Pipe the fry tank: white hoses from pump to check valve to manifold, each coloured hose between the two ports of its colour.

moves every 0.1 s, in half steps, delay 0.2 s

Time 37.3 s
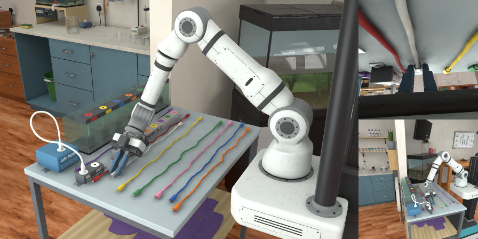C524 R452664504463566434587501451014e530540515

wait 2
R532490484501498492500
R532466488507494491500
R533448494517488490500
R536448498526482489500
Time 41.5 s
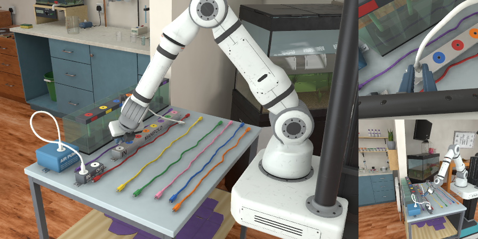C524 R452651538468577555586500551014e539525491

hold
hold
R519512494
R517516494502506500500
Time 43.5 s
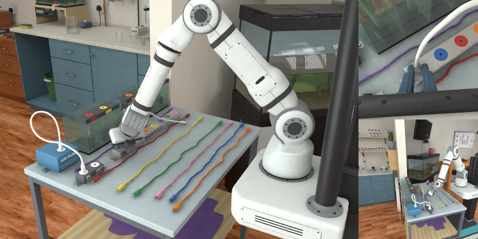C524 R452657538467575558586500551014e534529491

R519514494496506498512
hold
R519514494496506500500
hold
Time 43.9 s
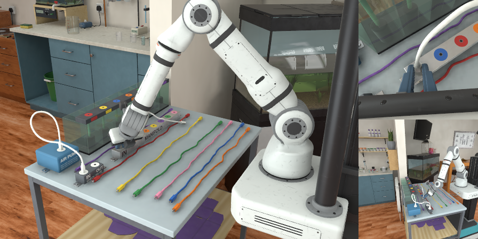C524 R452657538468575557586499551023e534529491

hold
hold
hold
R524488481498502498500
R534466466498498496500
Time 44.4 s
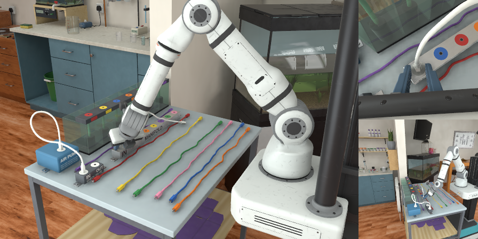C524 R452657538468576557586499551026e534529491

R543448457497490490500
R547448457496480481500
R546452465495474475500
R546458473495474473500
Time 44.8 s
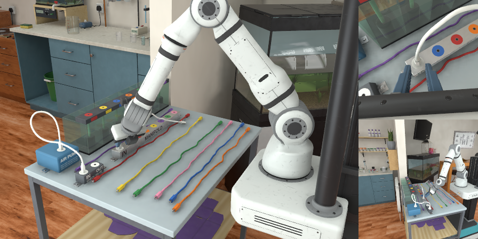C524 R457649532468578554582495557026e545521488

R546462483495474473500
R547468492495472473500
R548474506497470473500
R548482516497470471500
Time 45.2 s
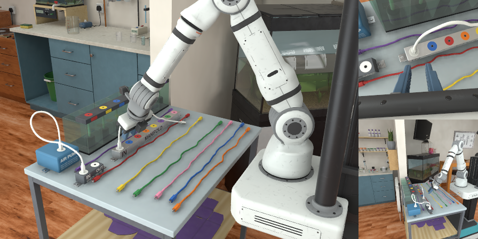C524 R464639529472585544565483574026e557514488

R549490528498470469500
R550494536498468469500
R551500544498468469500
R554502551496468469500
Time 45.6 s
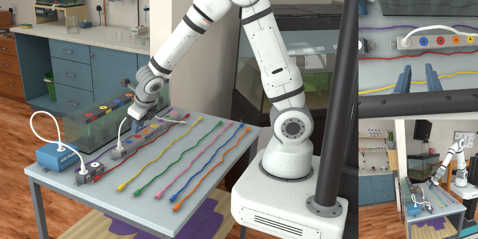C524 R471634534479591537544475586026e564512491

R554506553496468469500
R554506553496468469500
R556508551496468467500
R554508553496468467500
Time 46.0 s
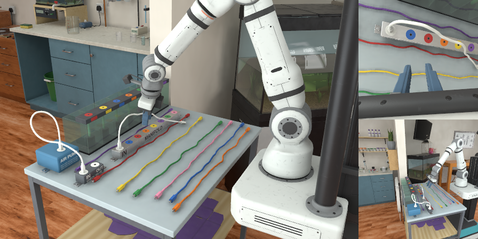C524 R478633546488594531519472594026e565512496

R556510553496468467500
R558512553496468467500
R562518554494470467500
R564526556494470467500
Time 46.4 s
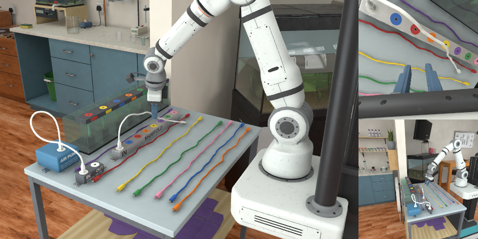C524 R485633559500596527492473596026e564513502

R567536559492468467500
R569546561492468467500
R573558563492468467500
R575566561492468467500
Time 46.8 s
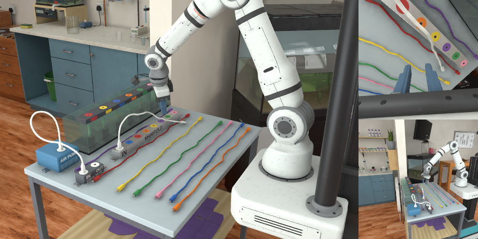C524 R493636574513596526467480592026e559517511

R576572557492470467500
R574572553492470467500
R571572543492472467500
R567568530491474471500
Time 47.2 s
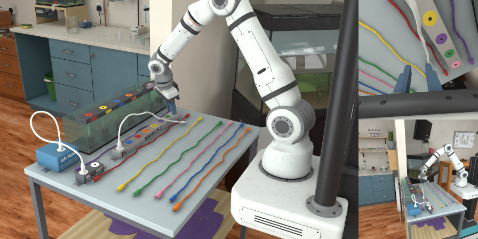C524 R502646591525593527445490583026e553525522

R561562515493482477500
R554554503492490485500
R546540487493496489500
R539528477
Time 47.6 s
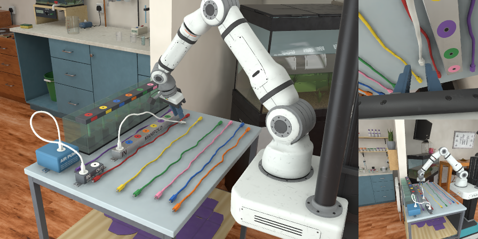C524 R508655602533590530432500573026e550532531

hold
hold
hold
hold
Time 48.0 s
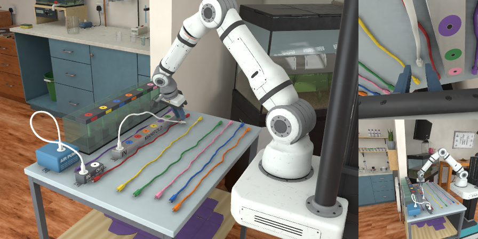C524 R508657603533590530431501573026e550533531

hold
R536520468
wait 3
R541532475
R547542479495498491500
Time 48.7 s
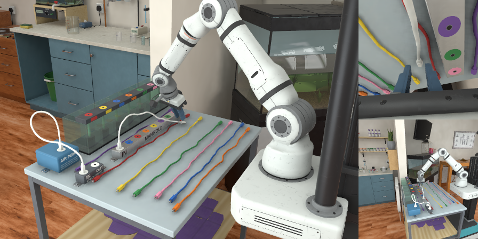C524 R508657603533590530431501573026e550533531

R550550484
R548548484497498494500
R545542481
R543536479
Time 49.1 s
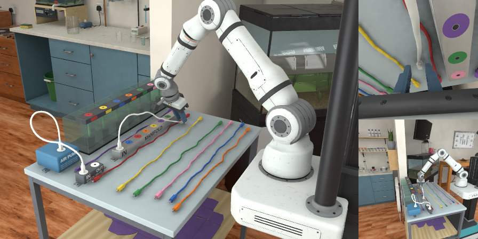C524 R511662605533589531430501572026e549535534

R539530477
hold
hold
R534516472495500493474
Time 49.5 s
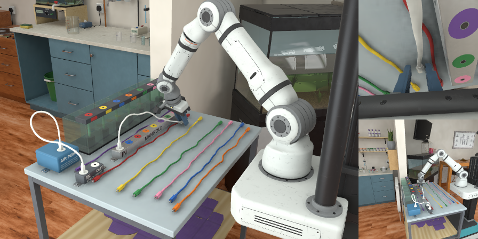C524 R512664606532589531430500572026e548536535

hold
hold
hold
hold
hold
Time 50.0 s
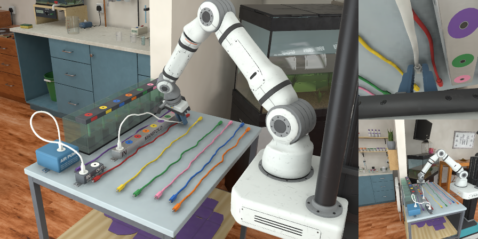C524 R512664606532589532430500572014e549536535

hold
hold
R534520472
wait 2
R528496465493502493500
R522472452495502495500
R508450432497506506500
R496444413498512516500
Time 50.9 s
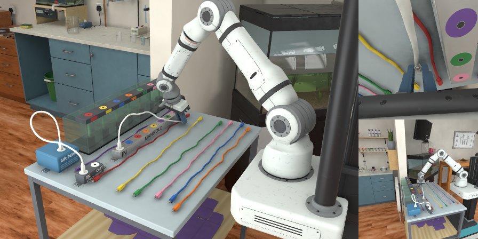C524 R510660605532590531431499572014e550533533

R485444404499516524500
R480450399499518528500
R478454399499518528500
R474456398497518528500
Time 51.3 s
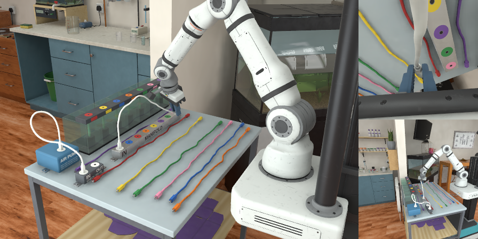C524 R502645591517593532440484578014e557522519

R468462395497518528500
R465466393497518528500
R463470391497518528500
R459472392496516530500
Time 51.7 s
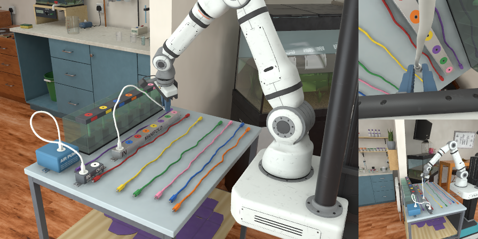C524 R490634574498595532455471585014e565514506

R455478392496516530500
R451484391496518530500
R448488393494518530500
R446490395494518530500
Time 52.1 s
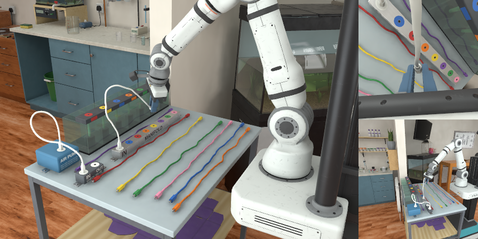C524 R478627554480593532474464589014e570510496

R444494395492518529500
R440496394492520531500
R436498396488526533500
R431498401488528533500
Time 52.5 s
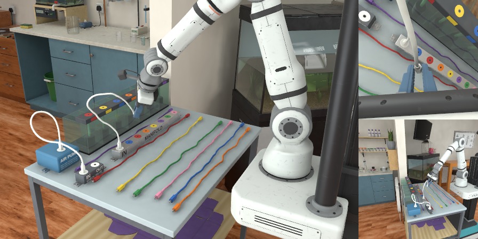C524 R464625534464588531493465593014e570510490

R430506409486530535500
R433516419484532532500
R441534435482534532500
R448552449480534530500
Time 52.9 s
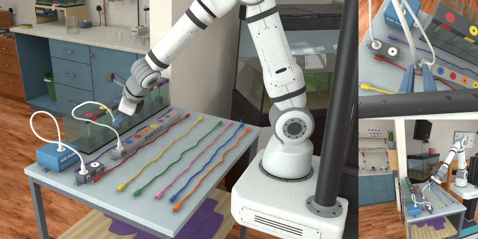C524 R450625516451582530514473595014e563512485

R458570467477534525500
R466582482475536523500
R477584493478536519500
R488580497480534516500
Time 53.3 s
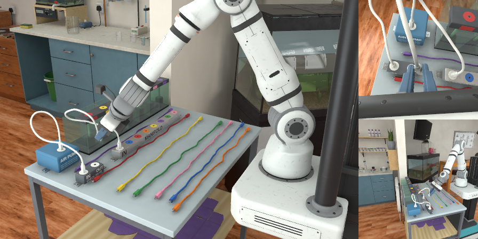C524 R439636510444577530536489593014e549518483

R500568498485526510500
R506554499489520507500
R510534499
R510518499
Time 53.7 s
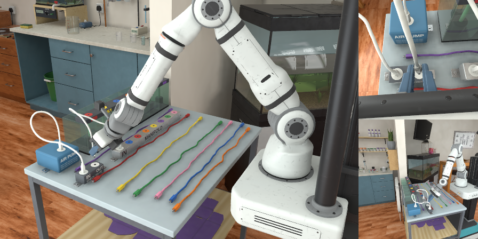C524 R435649510444576532549500587014e538525483

hold
hold
hold
hold
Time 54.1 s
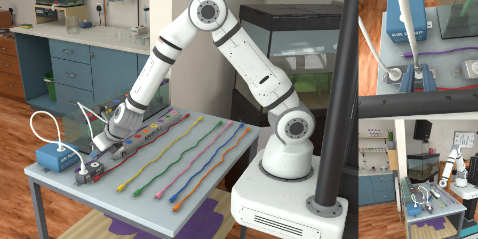C524 R435651510444576532550500587014e537526483

R512510497496508503500
R513514495497506506500
R513518495
R512520497498506504500
R510520499
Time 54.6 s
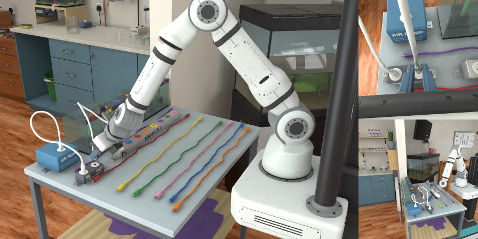C524 R436651509442575532549501587014e537527483

R510520499
R510518499
R510518497500504500500
R510520497
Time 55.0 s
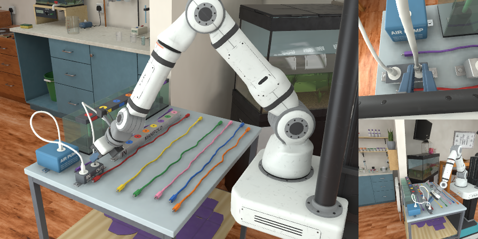C524 R436654510442575532550502587014e535528483

R510522497
R510524497
R510530497498502498500
R510528497
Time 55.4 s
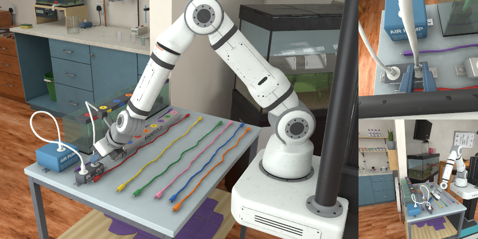C524 R436655510441574532550502586014e534529483

hold
hold
R508508497500502498500
hold
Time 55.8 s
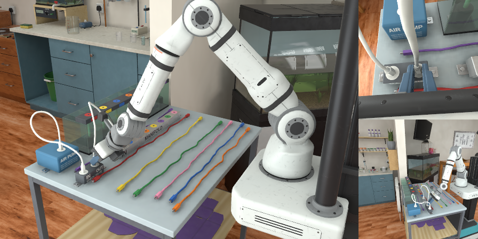C524 R436656510441574532550502586014e533530483

hold
hold
hold
hold
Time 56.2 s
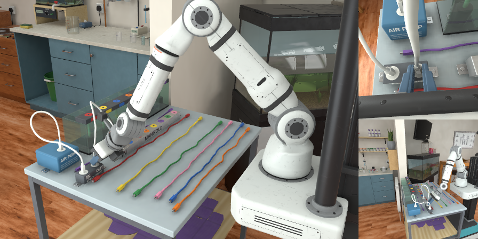C524 R435656510442575533551502586014e533530483

R510508497500500498500
R510508497500500498512
hold
hold
R510508497498504500500
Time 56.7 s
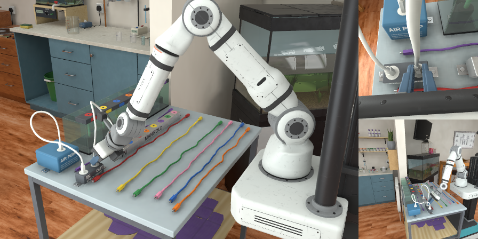C524 R435656510442575532550501587014e534529483

hold
hold
hold
hold
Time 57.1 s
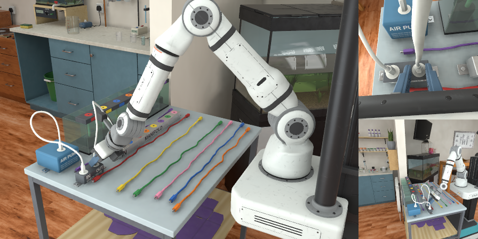C524 R436656509442575532549502587026e533529483

hold
hold
hold
R510508501
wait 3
R527488491500502498500
R546468485503498494500
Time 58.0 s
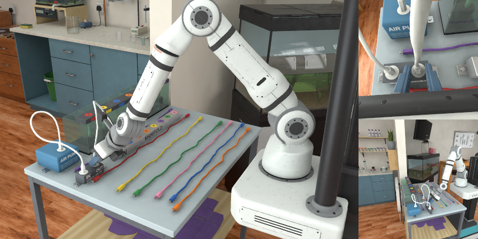C524 R435657510442575532549502587026e533530483

R562452483507492489500
R570450486510488483500
R569454492511484479500
R567458498513484477500
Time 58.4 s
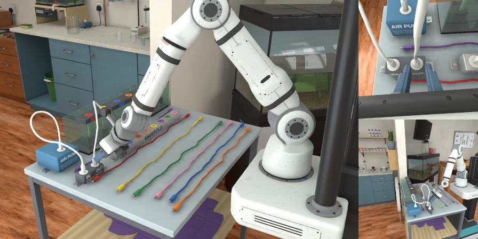C524 R443649508444577531543495590026e544521482

R564462508513482477500
R561464515515482476500
R559466527515482478500
R556470537517482478500
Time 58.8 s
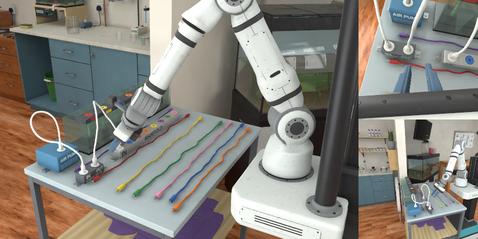C524 R455638509453582531525479595026e558514483

R551476548517480476500
R545480560517478474500
R540484571517478474500
R539488579519476472500
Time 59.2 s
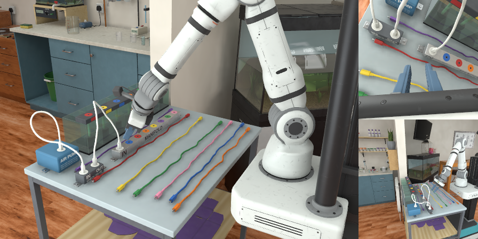C524 R465632519462586534502465593026e567510486

R540494585519476472500
R542496590520474470500
R541498596520474470500
R541498598520476470500
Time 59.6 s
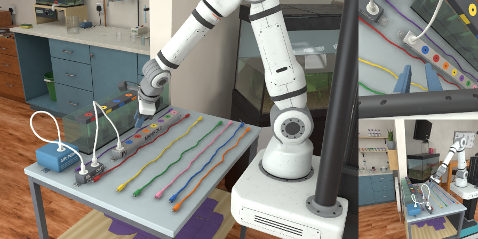C524 R471629536471588538479456587026e569510491

R543500596518476468500
R545498596518476468500
R545500594516476468500
R547502594516476468500
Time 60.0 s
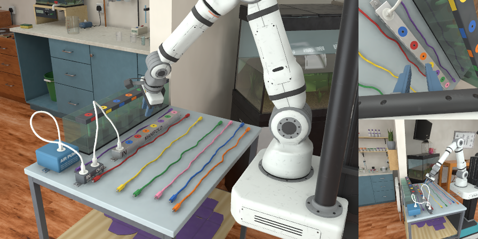C524 R477627557481588545456452576026e568511497

R547506592516476468500
R549510593516476468500
R550516589516474468500
R550526589514474467500
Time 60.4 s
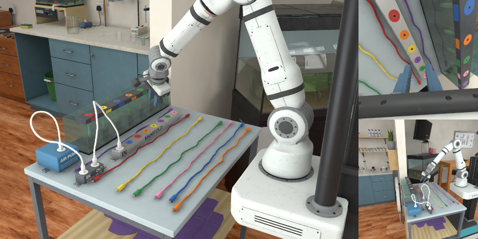C524 R483626579490585552435455561026e565513504

R548536586514476467500
R548546584514476467500
R546558582512476467500
R547566578512476467500
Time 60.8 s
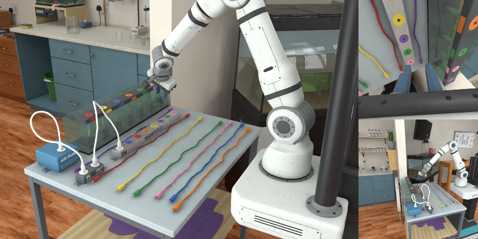C524 R488629599496580560418464544026e561518513

R545576574512476465500
R544580570512476467500
R543584562512478469500
R542582555512478469500
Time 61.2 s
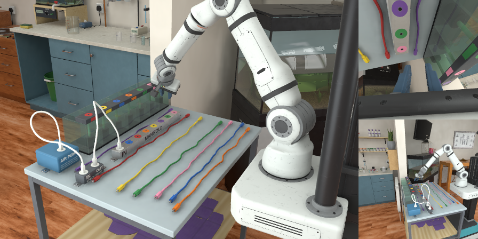C524 R493639618501574567406479525026e554527526

R537580547512478471500
R534578538509482475500
R531572524506488483500
R531560510
